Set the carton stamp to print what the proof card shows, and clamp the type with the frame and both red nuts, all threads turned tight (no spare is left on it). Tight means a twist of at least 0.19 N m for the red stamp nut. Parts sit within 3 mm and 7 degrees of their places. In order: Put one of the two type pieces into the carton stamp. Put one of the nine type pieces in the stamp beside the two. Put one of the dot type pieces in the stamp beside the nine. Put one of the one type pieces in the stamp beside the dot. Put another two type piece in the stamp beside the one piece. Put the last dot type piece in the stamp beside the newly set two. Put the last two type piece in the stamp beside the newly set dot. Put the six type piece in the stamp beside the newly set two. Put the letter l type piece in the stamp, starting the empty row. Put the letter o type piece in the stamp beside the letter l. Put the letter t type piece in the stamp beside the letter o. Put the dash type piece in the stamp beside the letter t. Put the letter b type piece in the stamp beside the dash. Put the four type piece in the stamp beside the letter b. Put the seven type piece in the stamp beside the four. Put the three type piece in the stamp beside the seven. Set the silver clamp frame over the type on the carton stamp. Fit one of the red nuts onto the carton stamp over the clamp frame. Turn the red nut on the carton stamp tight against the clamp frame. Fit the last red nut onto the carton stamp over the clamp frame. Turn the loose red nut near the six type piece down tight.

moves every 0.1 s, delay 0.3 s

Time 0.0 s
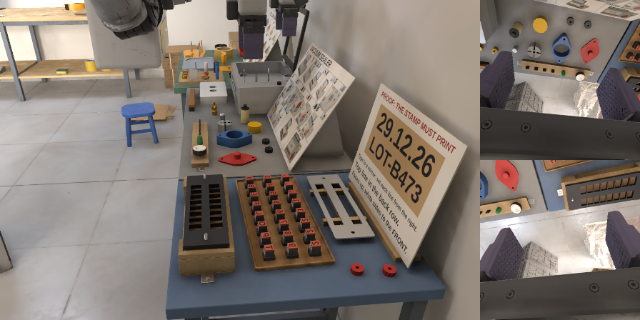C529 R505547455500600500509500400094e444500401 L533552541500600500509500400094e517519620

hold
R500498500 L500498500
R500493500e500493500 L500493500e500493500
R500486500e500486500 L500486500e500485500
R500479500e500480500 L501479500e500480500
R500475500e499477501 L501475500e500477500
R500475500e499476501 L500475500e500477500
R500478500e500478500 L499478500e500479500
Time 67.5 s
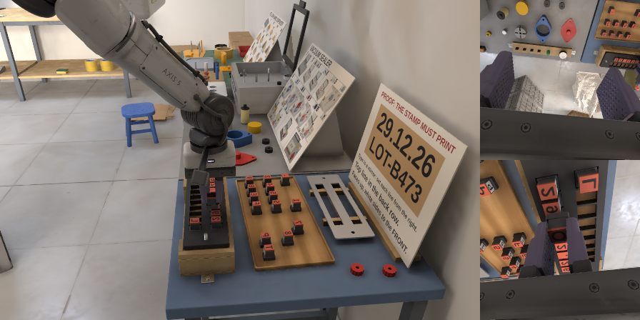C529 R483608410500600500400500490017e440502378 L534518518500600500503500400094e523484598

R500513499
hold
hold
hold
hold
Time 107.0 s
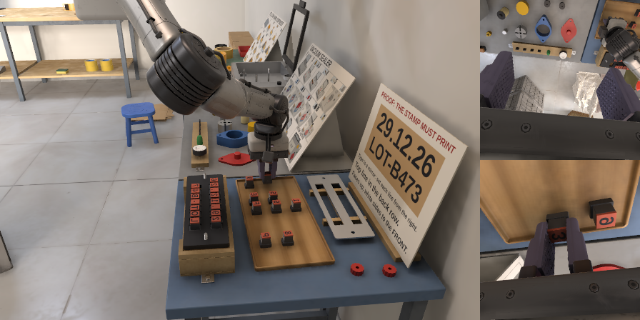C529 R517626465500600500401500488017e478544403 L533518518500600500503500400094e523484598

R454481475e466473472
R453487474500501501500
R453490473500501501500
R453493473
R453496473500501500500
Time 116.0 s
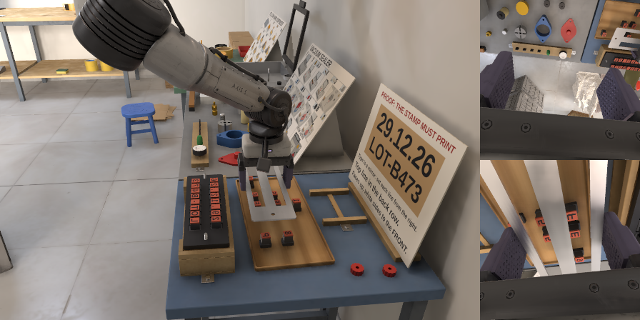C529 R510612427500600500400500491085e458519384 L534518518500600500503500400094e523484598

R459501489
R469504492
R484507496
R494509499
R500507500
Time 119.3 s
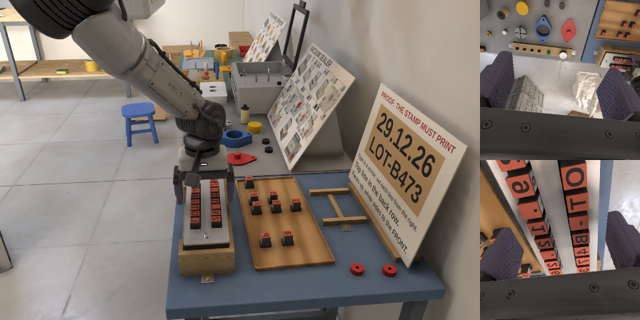C529 R481615420500600500400500491094e444508379 L534518518500600500503500400094e523484598

R500500500500477500496
R503499499500457500500
R513495493500459500500
R525491486500472500500
R533489482500480500500
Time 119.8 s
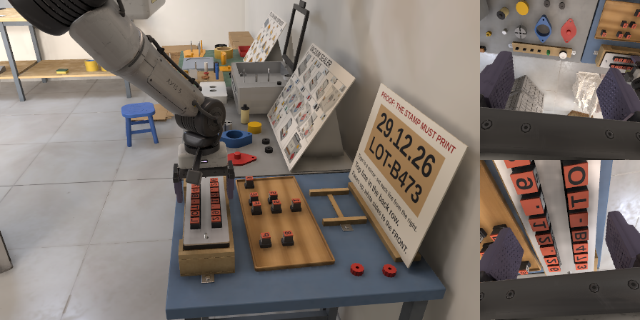C529 R481614420500600500402500480094e443507379 L534518518500600500503500400094e523484598

R535490482500482500496
R536492483500481500500
R537493483500481500496
R538494483500481500500
R538494483500482500496
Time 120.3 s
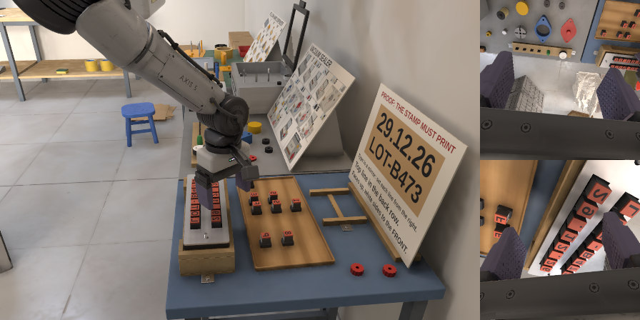C529 R494610413500600500426500433086e445507379 L534518518500600500503500400094e523484598

R537495484499482500500e517507504
R537495484499481500496
R539496484500481500500
R538497484500481500496
R538497484500481499500
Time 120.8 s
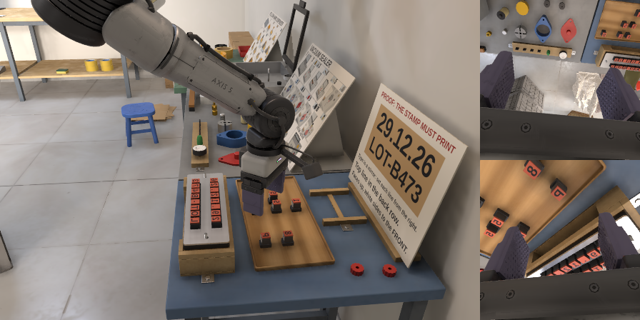C529 R513607404500600500453500412078e452511381 L534518518500600500503500400094e523484598

R538498484500482500496
R538499485499482500500
R538500485499482500496
R538500485500485499500
R536502485500489499496
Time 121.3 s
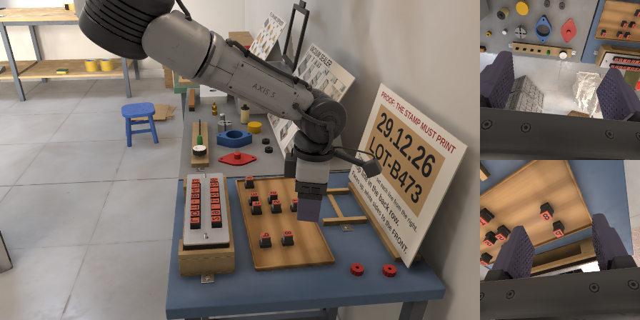C529 R533605396500600501485501401066e464517385 L534518518500600500503500400094e523484598

R531504488499494500500
R523505491499498500496
R513504495
R504502498500500500496
hold
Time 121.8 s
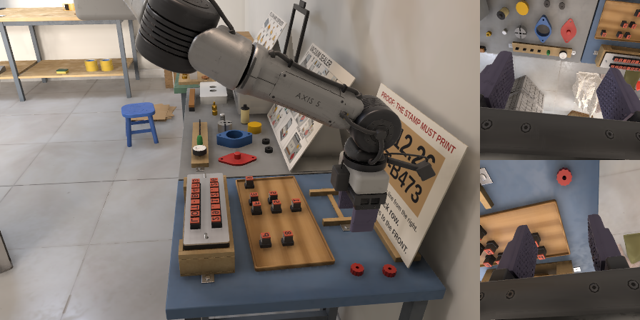C529 R552605388500600500508500400058e478525394 L534518518500600500503500400094e523484598

R499500500500500500496
hold
R500504500500500500496e501500499 L500504500e500504500
R500511500e501508500 L500511500e500511500
R500519500500500500496e500517500 L500519500e500519500
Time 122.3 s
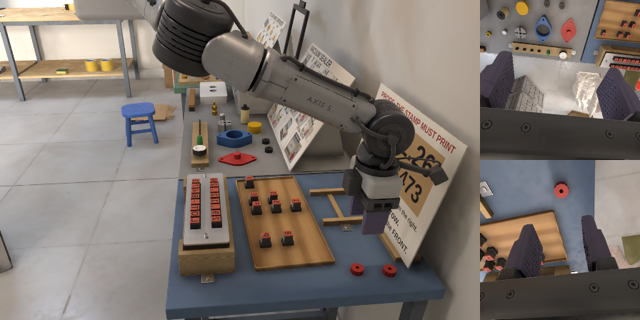C529 R556606387500600500509500400046e482526397 L534518518500600500503500400094e523484598

R499525500e500524501 L500525500e500524500
R500528500e501526502 L500528500e500526501
R500525500e500524501 L500525500e500524501
R500524500e500523500 L500523500e500523500
R500522500e499522499 L500522500e500522500
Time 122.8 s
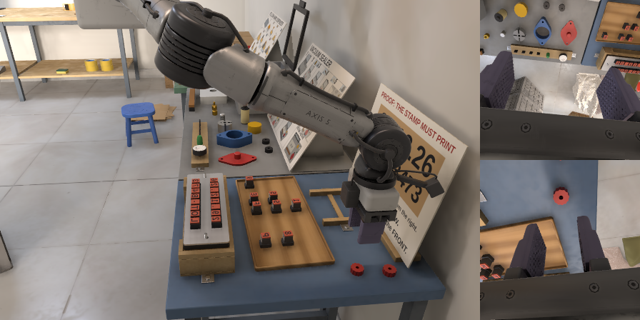C529 R556614387500600500509500400038e482533397 L534525518500600500503500400094e523491598

R500521500e499522499 L499521500e500522500
R500516500e498519497 L500516500e500519500
R500510500e498512498 L500509500e500512500
hold
hold
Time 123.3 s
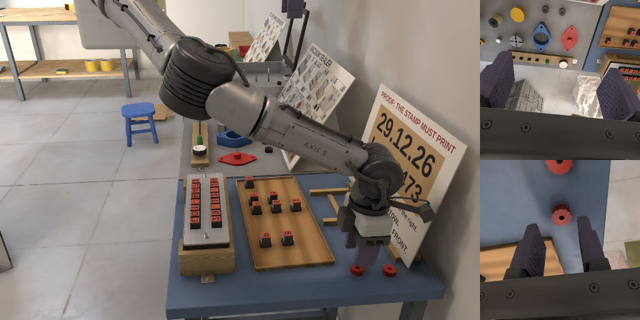C529 R556627387500600500509500400038e483545397 L534538518500600500503500400094e523504598

hold
hold
R500502500 L500501500
R500512499
R500521499
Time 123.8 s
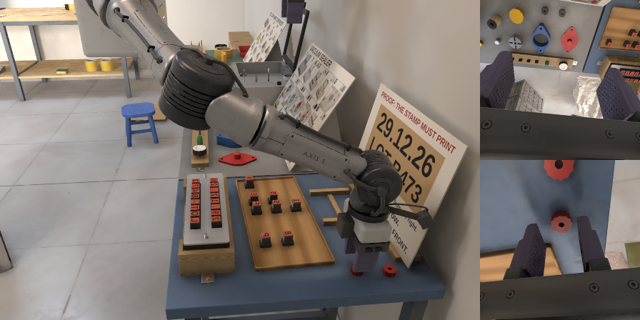C529 R556629387500600500509500400038e482548396 L534540518500600500503500400094e523507598

R499518500
hold
hold
hold
hold
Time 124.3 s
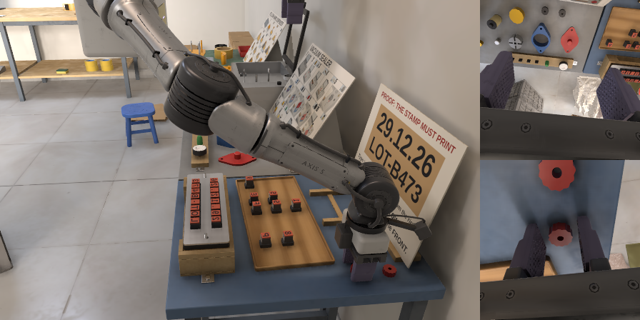C529 R555635387500600501509501400038e484552399 L534540518500600500503500400094e523507598

hold
hold
R501500500
hold
R500501501
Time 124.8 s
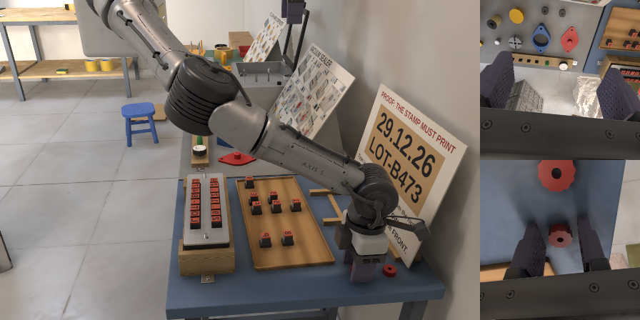C529 R555635387500600500509500400038e484552399 L534540518500600500503500400094e523507598

hold
R499500500500500500462
hold
hold
hold
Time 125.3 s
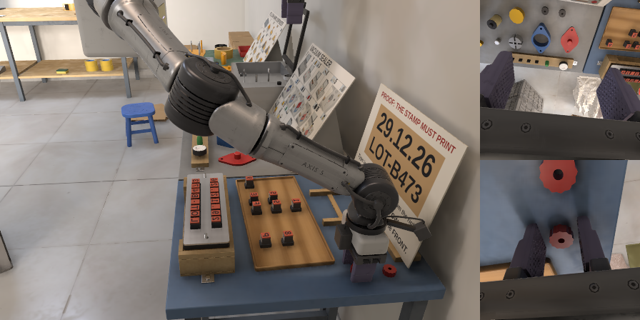C529 R556635387500600500509500400038e484552399 L534540518500600500503500400094e523507598

hold
hold
hold
hold
R501498500
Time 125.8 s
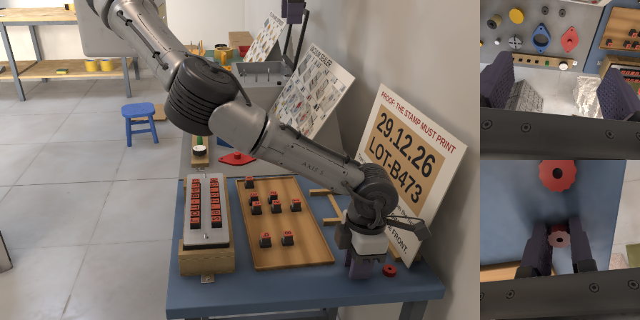C529 R555635387500600500509500400022e484552399 L534540518500600500503500400094e523507598

R500486500
R498474500
R488475498
R477484498
R469490499500498500500
R467490500500494500500
R467489499500488500500
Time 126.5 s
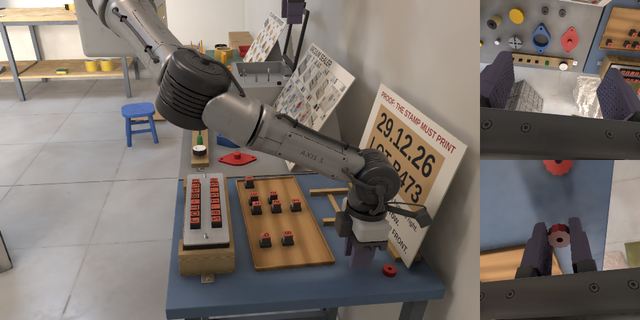C529 R554627387500600500509500400022e480547395 L534540518500600500503500400094e523507598

R467489499500484500500
R466490500501482500500
R466491501501482501500
R467490502500481501500
R467490502500481500500
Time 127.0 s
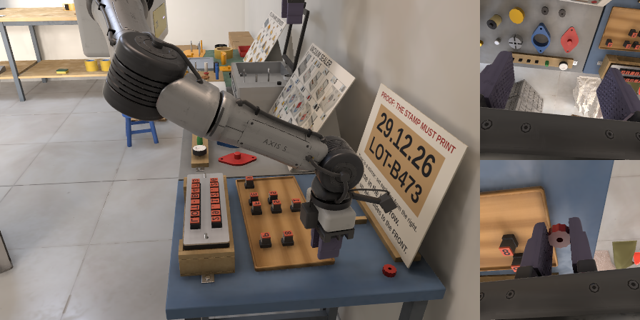C529 R537622386501600499524499403022e464538385 L534540518500600500503500400094e523507598

R467490502500482500500
R466491502500482501500
R467492503500481500500
R467492503501481500500
R466493504501482501500
